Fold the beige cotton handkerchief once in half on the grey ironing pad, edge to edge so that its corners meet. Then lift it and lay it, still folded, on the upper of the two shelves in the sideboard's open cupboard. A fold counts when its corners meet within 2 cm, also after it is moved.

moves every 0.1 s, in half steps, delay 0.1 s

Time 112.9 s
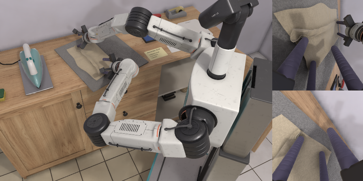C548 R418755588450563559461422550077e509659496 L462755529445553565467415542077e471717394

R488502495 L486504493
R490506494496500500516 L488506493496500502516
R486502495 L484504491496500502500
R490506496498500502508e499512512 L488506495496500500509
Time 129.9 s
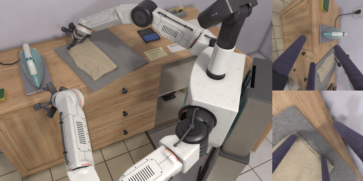C548 R404755585451575544445434551106e517664522 L410721437445561557457421544081e481694310

R508462494500498504500
R511464485498490508500
R515468479499482512500
R519470473497476514500
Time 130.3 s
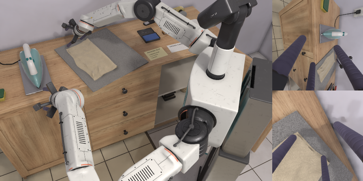C548 R405748584447573542446432550106e520656523 L410721437445561557457421544081e481694310

R521472467497472516503
R521476467501470518500
R521484469505468518500
R519490473505468516500
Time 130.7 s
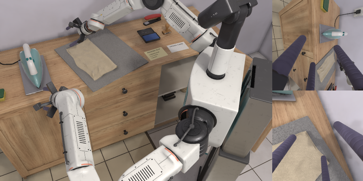C548 R409741577429565528446424537109e529644528 L410721437445561557457421544081e481694310

R519494473505470516500e545510564
R517496475505470516500e551524574
R517498477505468514500e554538580
R517500479505468514500e556550582
